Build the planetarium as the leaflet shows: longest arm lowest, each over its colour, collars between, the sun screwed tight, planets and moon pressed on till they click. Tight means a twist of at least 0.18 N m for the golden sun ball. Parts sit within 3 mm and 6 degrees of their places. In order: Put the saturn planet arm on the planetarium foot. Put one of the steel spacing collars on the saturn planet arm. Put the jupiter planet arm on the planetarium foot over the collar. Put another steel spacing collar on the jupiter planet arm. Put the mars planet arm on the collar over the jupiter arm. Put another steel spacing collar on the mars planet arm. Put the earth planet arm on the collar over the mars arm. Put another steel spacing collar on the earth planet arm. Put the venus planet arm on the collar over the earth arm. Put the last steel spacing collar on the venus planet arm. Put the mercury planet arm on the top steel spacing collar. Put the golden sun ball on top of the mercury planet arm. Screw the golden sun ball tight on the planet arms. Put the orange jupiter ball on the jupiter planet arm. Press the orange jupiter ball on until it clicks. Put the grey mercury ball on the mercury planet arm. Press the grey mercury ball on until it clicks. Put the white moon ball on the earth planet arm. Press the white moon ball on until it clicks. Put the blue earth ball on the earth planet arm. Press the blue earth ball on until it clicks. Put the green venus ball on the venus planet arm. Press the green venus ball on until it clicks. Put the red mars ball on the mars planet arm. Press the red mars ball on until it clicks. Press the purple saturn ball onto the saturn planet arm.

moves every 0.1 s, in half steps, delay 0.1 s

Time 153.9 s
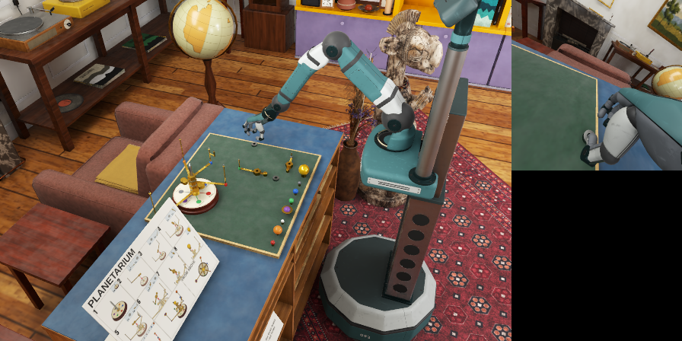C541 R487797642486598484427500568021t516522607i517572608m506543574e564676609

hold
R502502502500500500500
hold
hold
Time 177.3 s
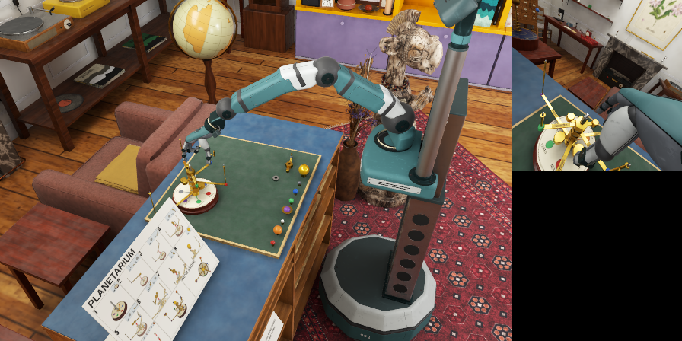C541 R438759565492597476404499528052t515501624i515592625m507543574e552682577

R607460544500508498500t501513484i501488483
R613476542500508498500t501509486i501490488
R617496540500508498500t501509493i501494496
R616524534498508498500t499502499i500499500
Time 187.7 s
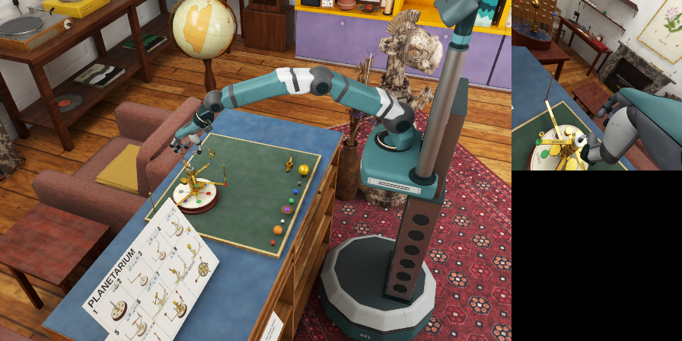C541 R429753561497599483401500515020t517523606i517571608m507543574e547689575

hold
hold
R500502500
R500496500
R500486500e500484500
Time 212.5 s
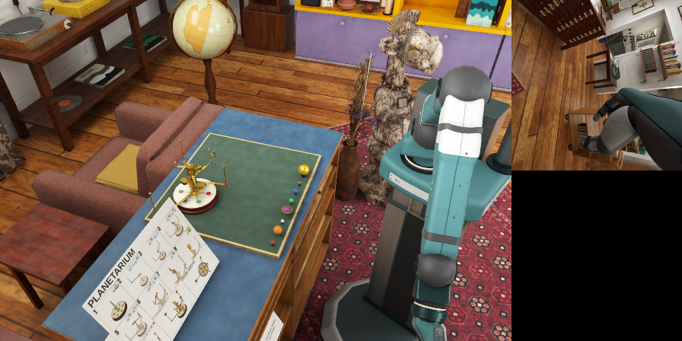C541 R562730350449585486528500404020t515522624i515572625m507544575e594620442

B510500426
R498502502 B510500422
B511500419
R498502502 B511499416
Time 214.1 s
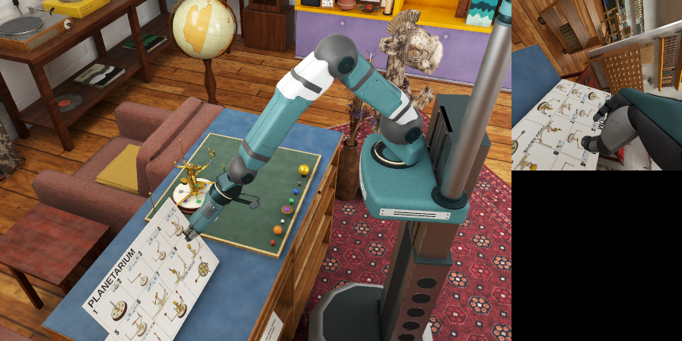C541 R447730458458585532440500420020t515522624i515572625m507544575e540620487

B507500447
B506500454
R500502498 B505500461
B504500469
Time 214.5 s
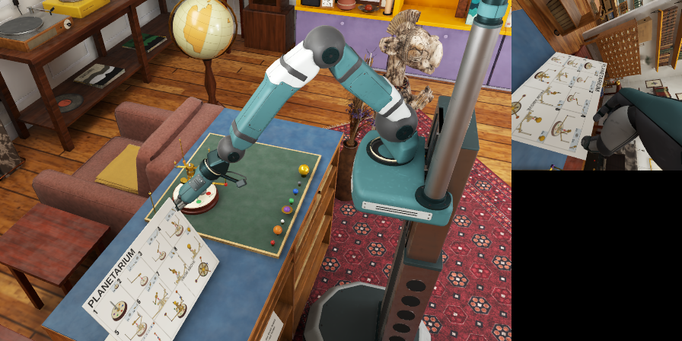C541 R440730481463585537430500429020t515522624i515572625m507544575e537620495

B503500477
B502500486
R502502498 B501500494
hold
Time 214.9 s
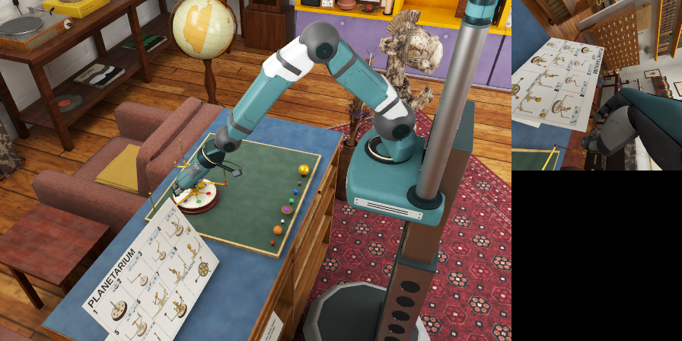C541 R438730493466585539425500434020t515522624i515572625m507544575e535620501

hold
hold
hold
R508498507500500498500
R515494513502500496500
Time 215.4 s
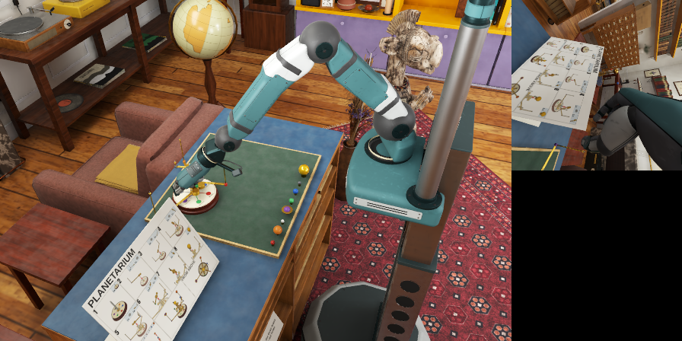C541 R438730493466585540425500434020t515522624i515572625m507544575e536620501

R519492515502500496500
R519494515502500496500
hold
R504502504
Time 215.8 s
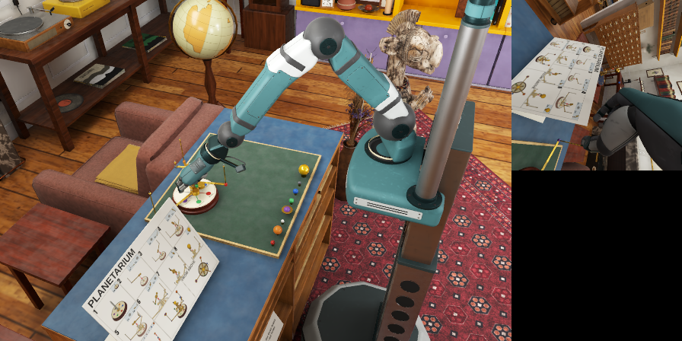C541 R441728496468585541425503434020t515522624i515572625m507544575e538618502

R500502504
hold
R500502502
hold
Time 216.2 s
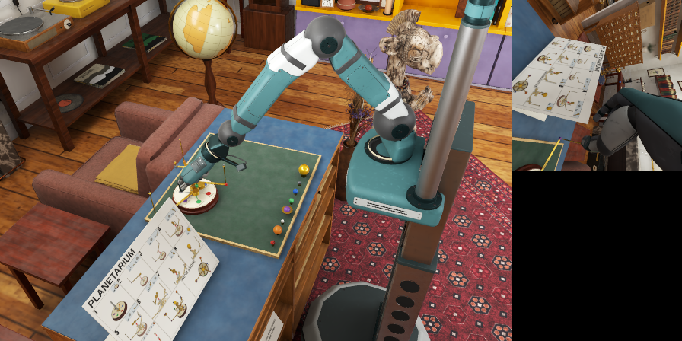C541 R442728497468585541425503434020t515522624i515572625m507544575e538618502

Rt500498501i500502501
Rt499491502i501510502m499501509
Rt499480502i503521502m498511533
Rt500472499i506528499m497542548
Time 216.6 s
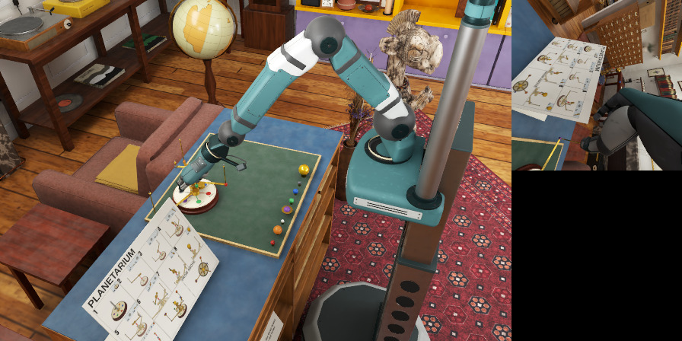C541 R442728497468585541425503434034t515514626i516582627m506544586e538618502

Rt501474497i505523497m499553541
Ri506514497m502551519
Rt500492498m503526502
Rm502514499
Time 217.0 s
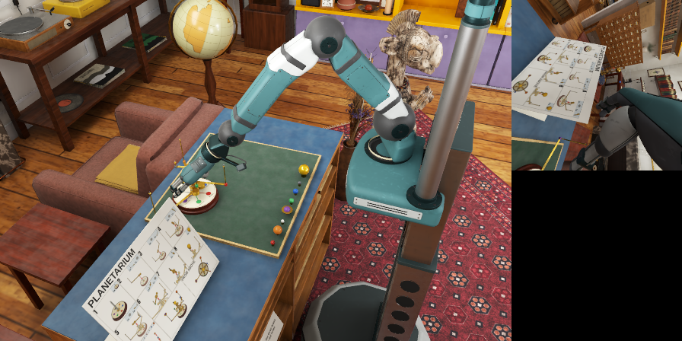C541 R442728497468585541425503434096t516489623i522604625m505598626e538618502

hold
R505504510500502500500t500511501i500486501m500488500
R516508527500506498500m500489500
R532512552500510494500t500514501i500487501m500489500
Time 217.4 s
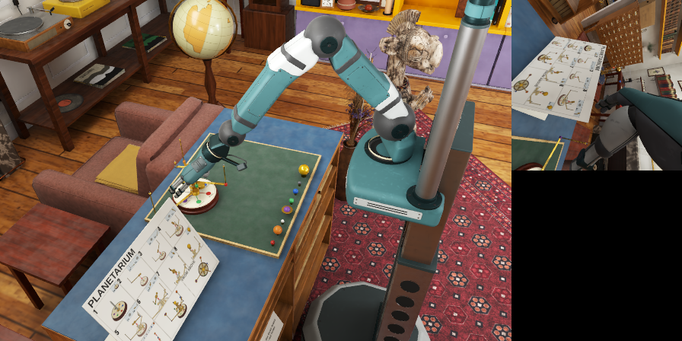C541 R443729499469586542423504436084t515496624i523594626m506596626e539617503

R549516578501514488500t500512500i500490500m500488500
R565524595501518482500t500512500i500489500m500488500
R573530601500520476500t500511500i500490500m500488500
R579536602500522472500t500504500i500501500m500500499
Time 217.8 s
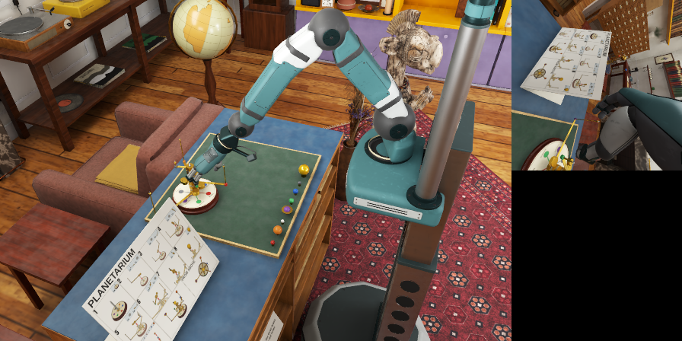C541 R456733516484588545417513445058t515510624i524582626m506583626e542615509

R583540598498520472500t500511499i500498499m500497499
R585544594500518474500t500501500
R588548591500516474500t500508499i500493499m500493499
R588554589500514474500t500501500i500498500m500499500
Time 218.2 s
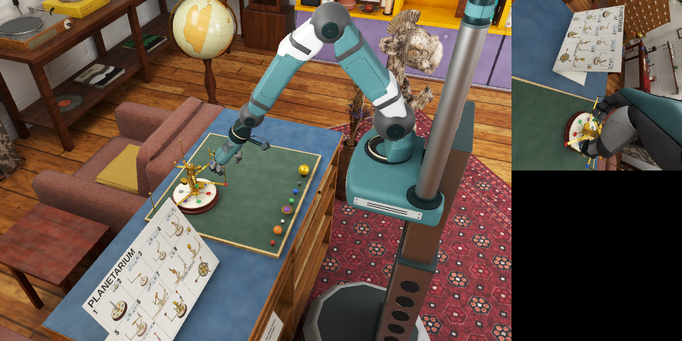C541 R474742534507589545415528456049t515516624i523580625m506580625e543615517

R588558587500512476500t500498500i500500501
R590562585500510478500m500501501
R590562583500508478500i500501500
R590566581500504478500
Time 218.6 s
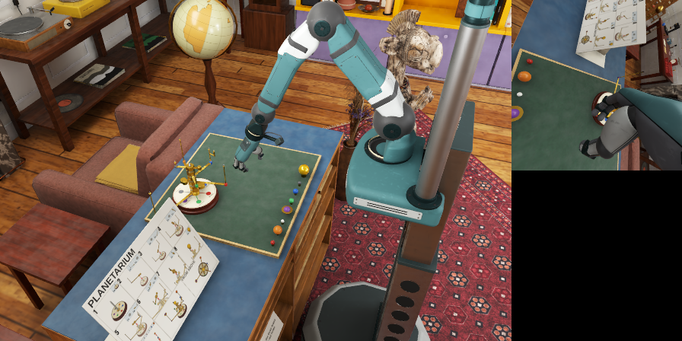C541 R491752549522587543417540462050t515515624i524580626m506580625e542617524

R589570579500500478500
R587572578498498478500
R587574576496496478500
R587576576493492479500
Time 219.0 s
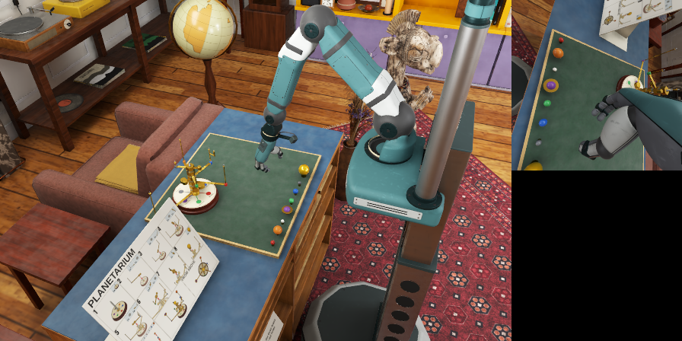C541 R511768565537583542425554461051t515514624i524580625m506579625e538627541

R585578574493490481500
R579576568491488483500
R570570561491488485500
R555558548491490489500
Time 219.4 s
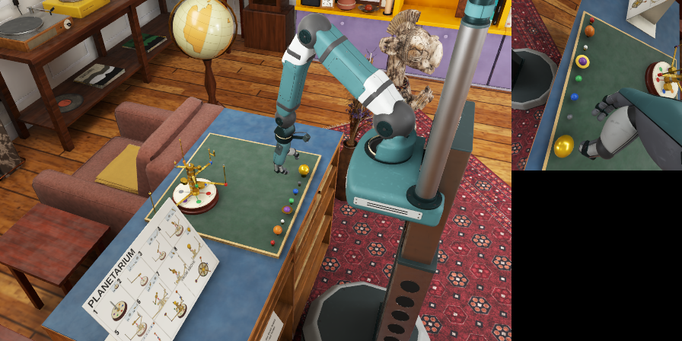C541 R526781578544580540435559453051t515514624i524580625m506579625e538637554

R536542533494492494500
R519526515496494498500
R506512506
R500504500500500500500
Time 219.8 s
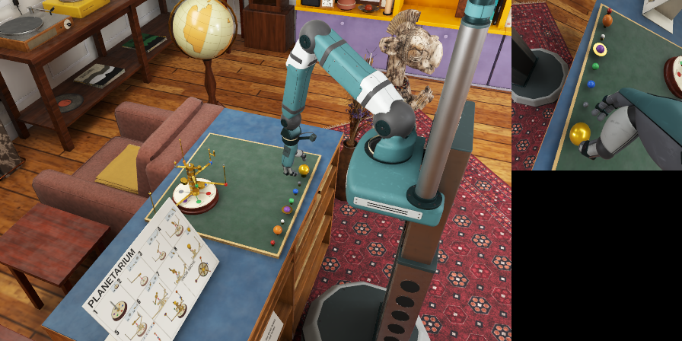C541 R533789584545580540440560447051t515514624i524580625m506579625e540646563

R500502500
hold
R504508502
R508516507500502500500
R513524511500506500500
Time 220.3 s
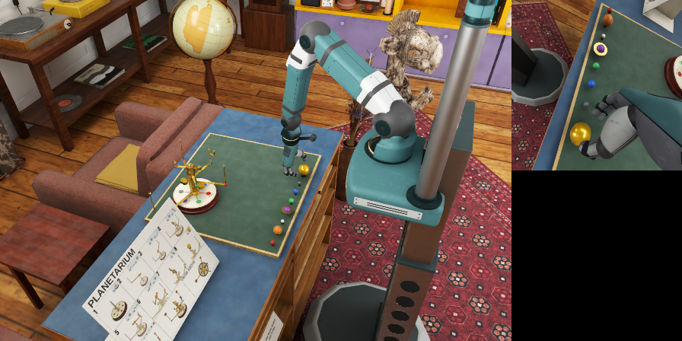C541 R534789584546580539440560448051t515514624i524580625m506579625e541647564

R519530515500508500500
R519532515500508500500
R515526513
R509518509500504500500t500505500i500495500m500495500
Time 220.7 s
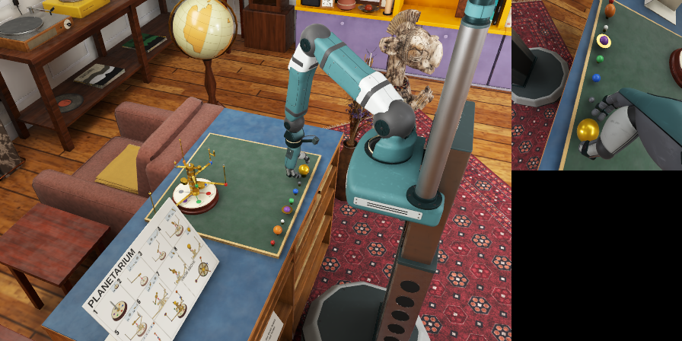C541 R537795587548580537437560451051t515514624i524580625m506579625e542652568

R504510504
R502506500t500505500m500495500
R500506500t500504500i500495500m500495500
Rt500504500m500495500
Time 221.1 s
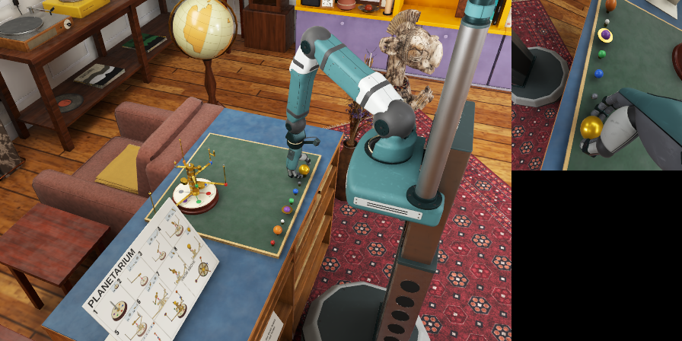C541 R538797588548580536437560451042t515518624i524575625m506575625e542653569

Rt500499500i500496500m500501500
Rt500503500i500499500m500499500
Rt501510498i500497499m500496498
Rt501518497i499494499m500492498
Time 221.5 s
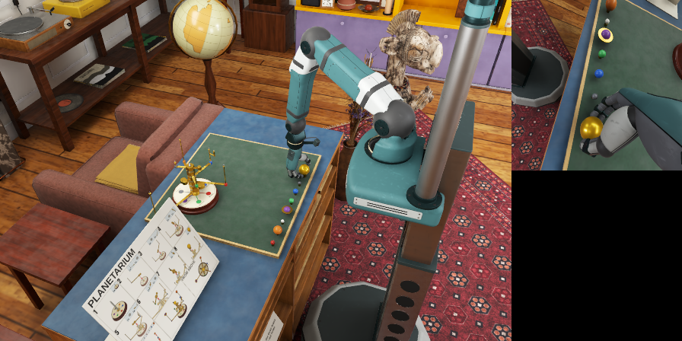C541 R538797588548580536437560451040t515518624i524573625m506574625e542653569

Rt501512498i499496499m500494498
Rt501512498i499494499m500493498
Rt501512498
Rt501513498
hold
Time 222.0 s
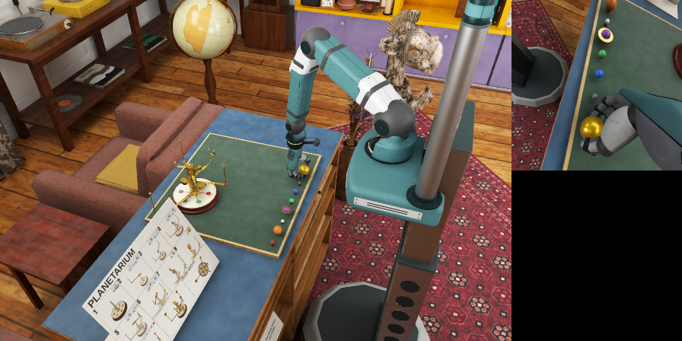C541 R538797588548580536437560451038t515520624i524573625m507573625e542653569

hold
R500488500t501514497i499493499
R498476498500498500500
R492470497500492500500t501515497m500492498
R482470495500482500500
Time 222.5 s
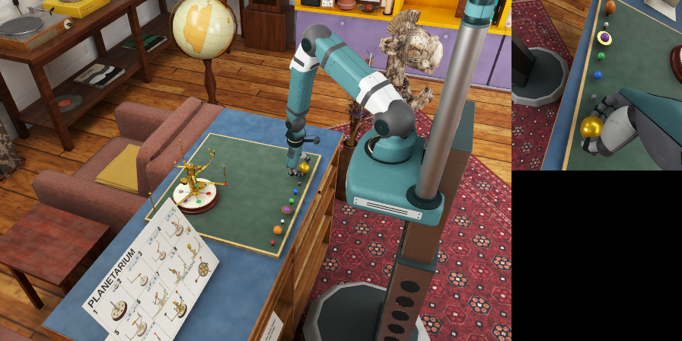C541 R537793587547580538438560450038t515520624i524573625m507573625e543649568

R463462491500464500500t501516497i499492499m499491498
R443454488500448500500t501517497
R429448485500440500500i499491498
R425446483500438500500
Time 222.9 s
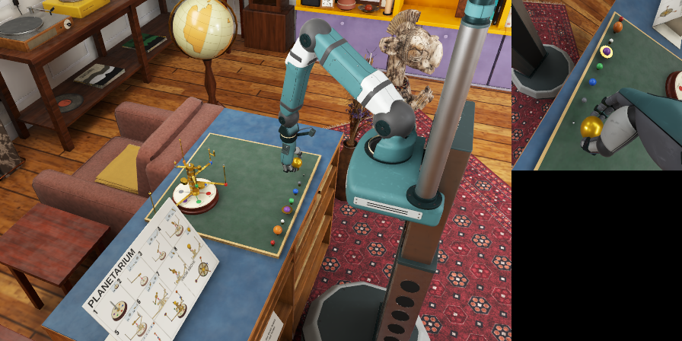C541 R528785586535580549454560435037t515520624i523573626m506573625e540644562

R425444485500438500500
R423444484500438500500
R423446484500442500500
R421446486500446500500
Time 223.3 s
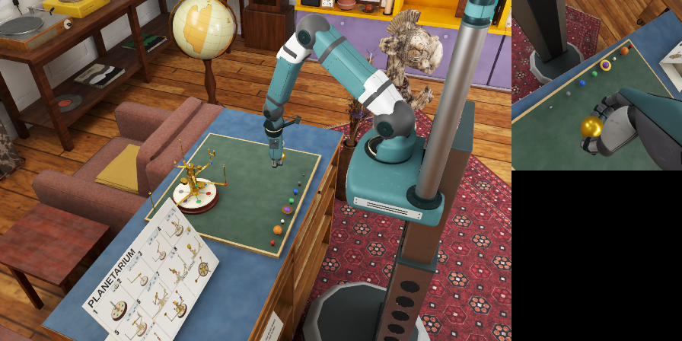C541 R512773583510580559486560421037t515520624i523572625m506572625e537636552

R421448486500450500500
R423448486500452500500
R421450484500454500500
R419450484500456500500
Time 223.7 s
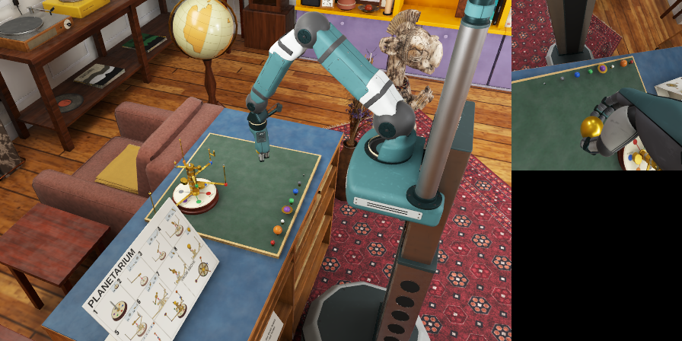C541 R492760580486580559518560422037t515520624i523572625m506572625e535631543

R417452484500458500500
R417454484500460500500
R415456482500462500500
R415460480500464500500
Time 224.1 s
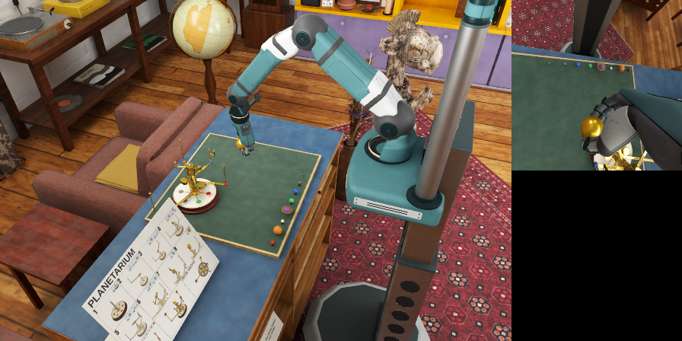C541 R474750576470580552540560431037t515520624i523572625m506572625e532631537

R413464478500464500500
R412470476500464502500
R410476473500464502500
R408484471500466502500
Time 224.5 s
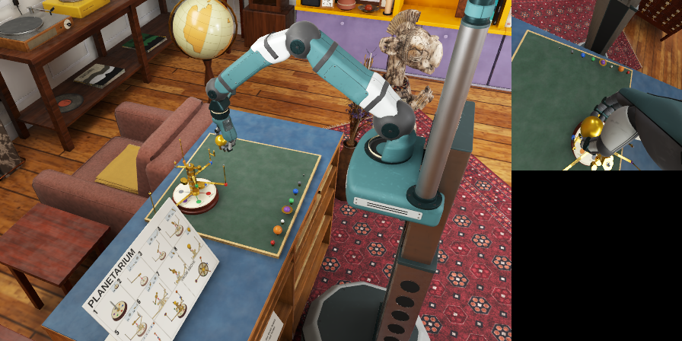C541 R455743570458580543556560443037t515520624i523572625m506572625e527636534

R408494469500466500500t500517496
R410506465500468500500
R418524466500470502500
R430536469500474502500
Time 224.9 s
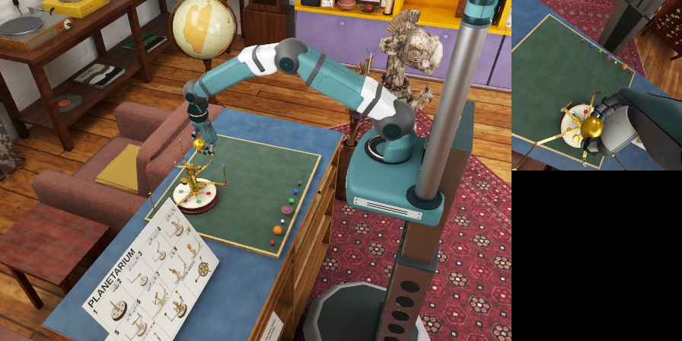C541 R437744563450580532568559457037t515520624i523572625m506572625e518648531

R453540479500484502500
R475534490500492502500
R492522497
hold
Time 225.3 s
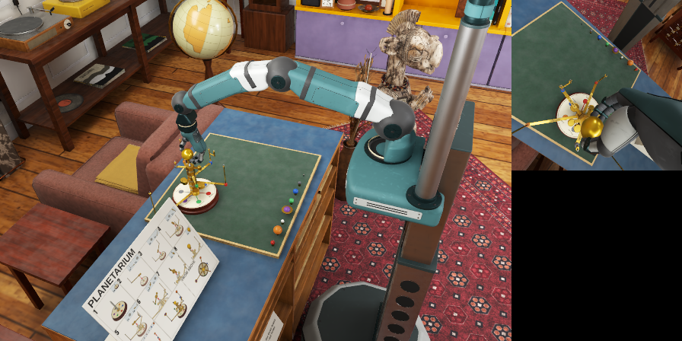C541 R430750560447580528571560463037t515520624i523572625m506572625e514658530

hold
hold
R502506500
R502510502
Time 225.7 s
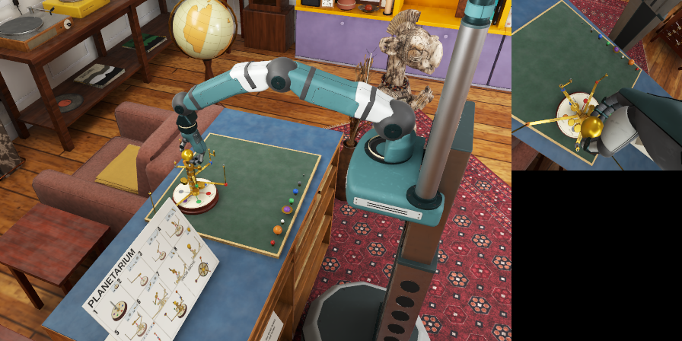C541 R430750560447580528571560463037t515520624i523572625m506572625e514658530

R502514502
R500514500
R500514500
R500512500
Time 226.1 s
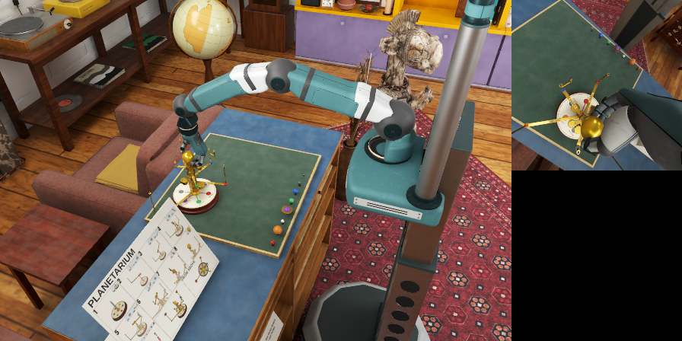C541 R430753560447580528571560463037t515520624i523572625m506572625e513659530

R500508500
R500504498500508500500
R496504496500546500500
R491504491500590500500
